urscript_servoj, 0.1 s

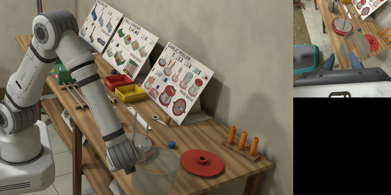R joints 57 26 117 43 71 6, 388 -242 190, 34 65 -68, 93 -13 34, 45. Torso joints 498. Camera 57 -1136 933, 34 82 -47, 94 -33 9
servoj([0.9924, 0.4468, 2.0425, 0.7425, 1.2431, 0.1087])
rq_move(150)
set_torso([0.498])

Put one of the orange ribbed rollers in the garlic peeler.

servoj([0.9259, 0.4631, 1.9961, 0.6785, 1.2481, 0.0537])
